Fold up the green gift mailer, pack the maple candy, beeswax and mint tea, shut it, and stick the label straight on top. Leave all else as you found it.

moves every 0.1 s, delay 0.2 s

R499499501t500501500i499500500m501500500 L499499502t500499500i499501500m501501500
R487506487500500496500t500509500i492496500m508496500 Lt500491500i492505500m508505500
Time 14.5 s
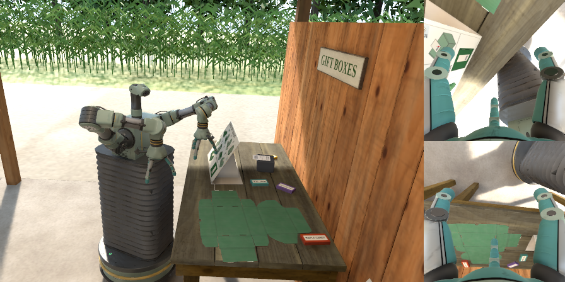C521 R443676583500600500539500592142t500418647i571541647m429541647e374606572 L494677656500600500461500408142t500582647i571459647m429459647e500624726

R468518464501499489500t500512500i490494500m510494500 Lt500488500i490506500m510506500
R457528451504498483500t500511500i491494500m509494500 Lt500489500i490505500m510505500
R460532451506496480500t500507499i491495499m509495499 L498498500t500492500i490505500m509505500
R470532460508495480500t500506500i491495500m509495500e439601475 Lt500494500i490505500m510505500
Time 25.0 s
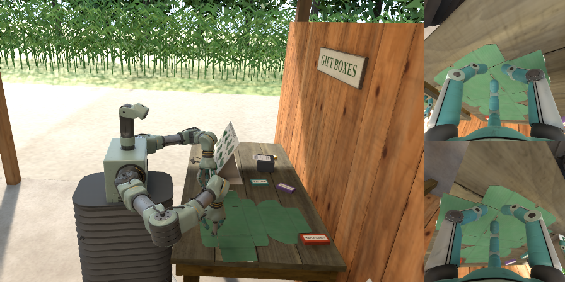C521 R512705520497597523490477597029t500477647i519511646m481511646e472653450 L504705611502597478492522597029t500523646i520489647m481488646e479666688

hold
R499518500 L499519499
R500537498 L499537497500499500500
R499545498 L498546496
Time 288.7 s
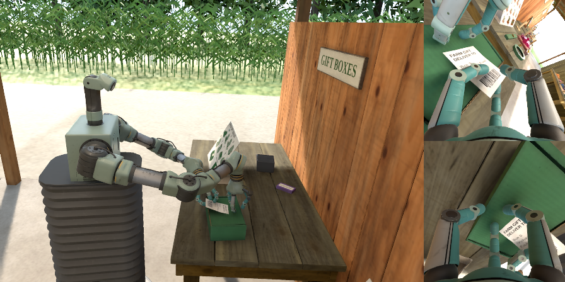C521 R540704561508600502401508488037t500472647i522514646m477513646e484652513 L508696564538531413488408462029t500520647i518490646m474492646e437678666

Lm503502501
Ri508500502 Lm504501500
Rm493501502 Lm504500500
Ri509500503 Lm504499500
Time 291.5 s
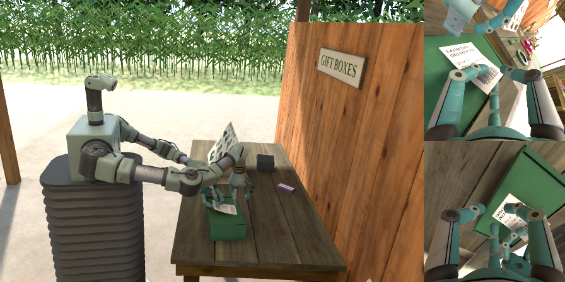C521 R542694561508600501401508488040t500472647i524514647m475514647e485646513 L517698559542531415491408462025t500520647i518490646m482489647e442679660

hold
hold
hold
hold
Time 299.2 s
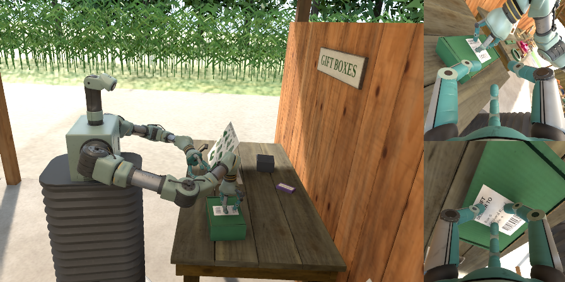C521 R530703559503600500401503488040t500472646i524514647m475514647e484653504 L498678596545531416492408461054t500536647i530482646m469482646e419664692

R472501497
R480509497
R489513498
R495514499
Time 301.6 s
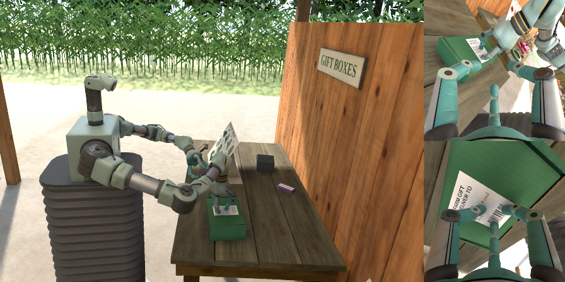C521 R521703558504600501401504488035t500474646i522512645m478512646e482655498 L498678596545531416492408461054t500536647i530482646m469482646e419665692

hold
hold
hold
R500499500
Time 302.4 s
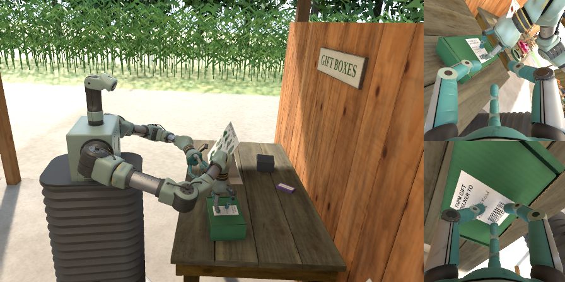C521 R521702558503600501401503488039t500472647i524514646m476514646e483654498 L497678596545531416492408461054t500536647i530482646m469482646e419664692

hold
hold
hold
hold
R499499498
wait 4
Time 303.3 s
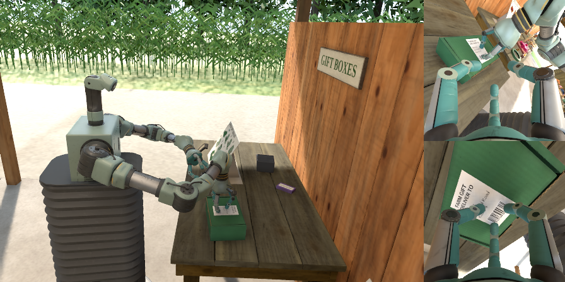C521 R521702558503600501401503488039t500472647i524514646m476514646e483654498 L498678596545531416492408461054t500536647i530482646m469482646e419664692

R499484498t500491500i507505500m492505500
R499470494t500482500i515509500m485509500
R498459484500500499500t500482500i516509500m484509500
R495457472500500498500
R494459461i505503500
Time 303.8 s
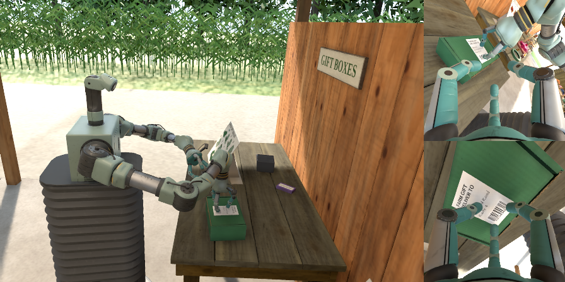C521 R521697557504600501401504488063t500460647i534520646m466520646e484649496 L498678596545531416492408461054t500536647i530482646m469482646e419664692

R493460454500500498500
R494462452500500498500
R494463451500500498500
R494463452500500498500
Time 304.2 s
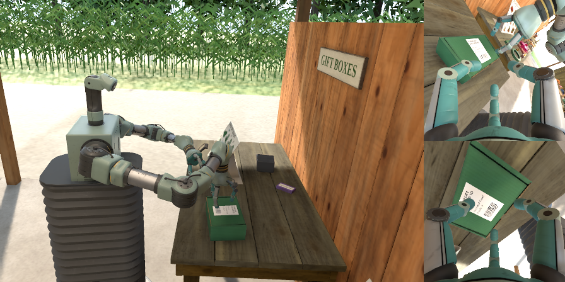C521 R520685546506600501401506488079t500452647i541524646m459524646e482641484 L497678596545531416492408461054t500536647i530482646m469482646e419664692

R493465454500500498500
R494474467
R496485481
R498494493
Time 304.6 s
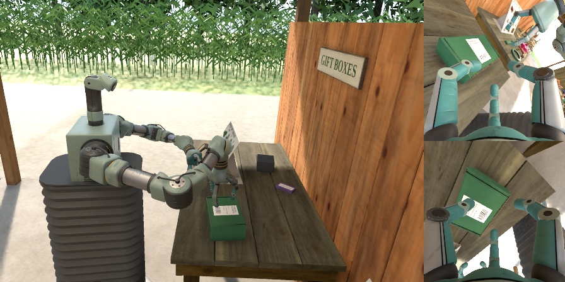C521 R519674531508600501401509488079t500452647i541524646m459524646e478633472 L498678596545531416492408461054t500536647i530482646m469482646e419664692

hold
hold
hold
hold
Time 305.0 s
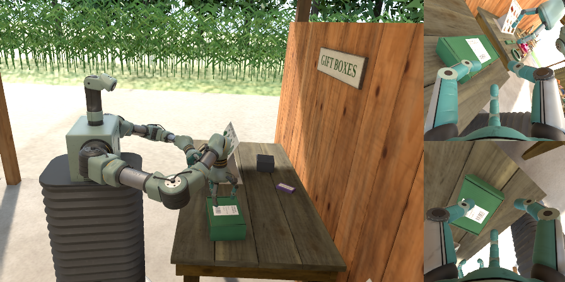C521 R519672528509600501401509488079t500452647i541524646m459524646e477633470 L498678596545531416492408461054t500536647i530482646m469482646e419664692

hold
hold
hold
hold
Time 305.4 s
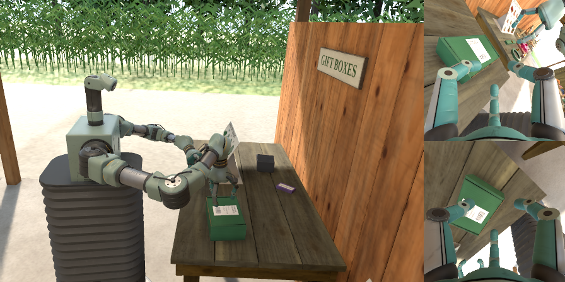C521 R519672528509600501401509488079t500452647i541524646m459524646e477632470 L498678596545531416492408461054t500536647i530482646m469482646e419664692

hold
hold
hold
hold
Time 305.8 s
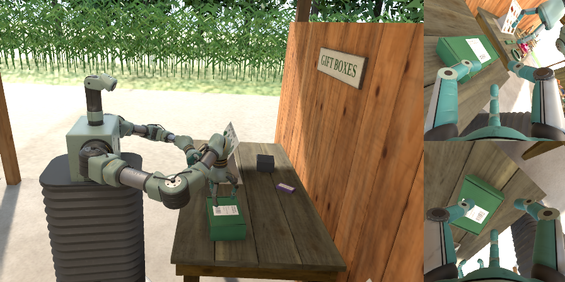C521 R519672528509600501401509488079t500452647i541524646m459524646e477632470 L498678596545531416492408461054t500536647i530482646m469482646e419664692

done
